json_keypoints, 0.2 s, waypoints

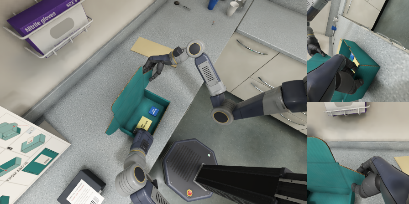R 584 -83 152, 3 67 -75, 100 -6 -1, 13, tips 15 32 124, 21 60 126, 4 61 126, -12 60 122, -27 63 110. L 450 156 58, 46 -4 -88, 8 100 0, 2, tips 16 -38 124, 21 -57 126, 1 -54 125, -12 -52 121, -28 -52 109. Base. Camera 375 218 694, 19 -36 -91, -80 -59 6
{"right": {"points": [580.4, -163.0, 242.0, 567.3, -82.2, 152.6, 600.6, -84.1, 152.3], "thumb": [15.4, 32.0, 124.3], "index": [20.8, 59.7, 125.5], "middle": [4.4, 60.8, 125.5], "ring": [-12.2, 60.2, 121.6], "little": [-27.2, 62.7, 109.5]}, "left": {"points": [394.6, 161.0, 164.5, 451.3, 167.6, 58.3, 449.5, 145.3, 58.4], "thumb": [16.0, -38.1, 123.5], "index": [20.9, -57.1, 125.6], "middle": [0.6, -54.0, 124.7], "ring": [-12.3, -52.0, 121.1], "little": [-27.6, -52.2, 109.4]}, "base": [0.0, 0.0, 0.000]}

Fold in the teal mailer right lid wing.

{"right": {"points": [580.3, -163.3, 242.0, 571.3, -82.7, 152.6, 596.3, -84.1, 152.3], "thumb": [15.4, 35.0, 124.3], "index": [20.8, 53.6, 125.6], "middle": [4.4, 56.5, 125.6], "ring": [-12.2, 55.2, 121.6], "little": [-27.2, 56.7, 109.5]}, "left": {"points": [394.3, 161.2, 164.8, 451.0, 166.5, 58.8, 449.4, 146.6, 58.8], "thumb": [15.7, -77.4, 101.4], "index": [19.1, -30.4, 111.6], "middle": [4.6, -40.8, 117.1], "ring": [-11.3, -46.3, 118.2], "little": [-27.6, -52.1, 109.4]}, "base": [-0.1, 0.1, 0.000]}
